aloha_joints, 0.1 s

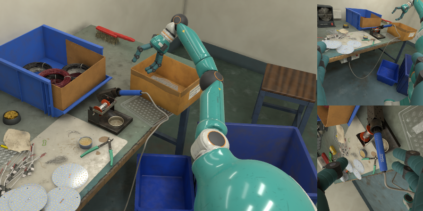R joints -45 73 105 48 -65 105 -60, 176 -771 245, 67 14 -73, -73 -6 -68, 69, tips 0 -44 145, 12 42 147, -12 42 146. L joints 62 45 29 136 -64 79 -88, 359 120 294, 9 -99 -13, -99 -11 11, 126, tips 0 75 145, 12 -74 147, -12 -74 147. Torso joints 299. Camera 533 622 1137, -24 -75 -61, -97 25 8
[1.088, 0.790, 0.509, 2.382, -1.124, 1.376, -1.530, 1.00, 0.000, 0.075, 0.145, 0.012, -0.074, 0.147, -0.012, -0.074, 0.147, -0.788, 1.267, 1.841, 0.833, -1.129, 1.824, -1.041, 0.55, 0.000, -0.044, 0.145, 0.012, 0.042, 0.147, -0.012, 0.042, 0.146, 0.299]

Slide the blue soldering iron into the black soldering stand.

[1.089, 0.790, 0.509, 2.382, -1.124, 1.376, -1.530, 1.00, 0.000, 0.075, 0.145, 0.012, -0.074, 0.147, -0.012, -0.074, 0.147, -0.792, 1.270, 1.844, 0.824, -1.128, 1.828, -1.045, 0.55, 0.000, -0.043, 0.145, 0.012, 0.042, 0.147, -0.012, 0.042, 0.147, 0.299]
